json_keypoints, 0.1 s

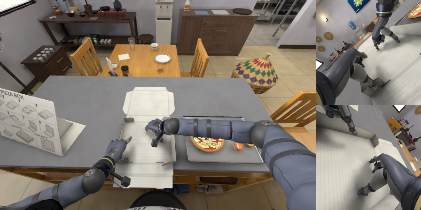R 459 40 14, 1 1 -100, 62 78 1, 69, tips 15 -12 122, 15 101 125, 6 43 74, -10 40 66, -21 39 60. L 357 165 55, 37 -8 -93, -90 21 -38, 71, tips 15 14 122, 15 -102 125, 6 -44 74, -10 -40 66, -22 -39 59. Base. Camera 125 2 680, 64 2 -77, 4 -100 0
{"right": {"points": [457.8, 39.1, 133.8, 431.5, 5.3, 13.3, 486.6, 74.9, 14.4], "thumb": [15.5, -11.7, 122.3], "index": [15.5, 100.8, 124.9], "middle": [6.0, 43.4, 73.8], "ring": [-10.4, 40.0, 66.1], "little": [-21.1, 39.2, 60.0]}, "left": {"points": [313.2, 174.9, 166.2, 315.9, 174.4, 37.9, 398.3, 155.0, 72.2], "thumb": [15.2, 13.6, 122.0], "index": [15.3, -101.7, 125.0], "middle": [6.2, -43.7, 74.3], "ring": [-9.6, -40.4, 65.7], "little": [-21.6, -39.2, 59.2]}, "base": [0.0, 0.0, 0.000]}

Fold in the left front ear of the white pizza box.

{"right": {"points": [457.3, 38.0, 125.3, 434.9, 9.4, 5.2, 480.8, 67.1, 5.5], "thumb": [17.3, -6.9, 123.2], "index": [16.8, 91.8, 127.1], "middle": [6.0, 43.4, 73.9], "ring": [-10.5, 39.9, 65.9], "little": [-21.4, 39.2, 60.3]}, "left": {"points": [338.7, 185.9, 165.6, 342.0, 185.0, 37.5, 423.0, 166.1, 71.2], "thumb": [16.5, 11.7, 122.7], "index": [15.4, -104.7, 123.7], "middle": [6.2, -43.6, 74.3], "ring": [-9.7, -40.3, 65.6], "little": [-21.3, -39.3, 59.5]}}
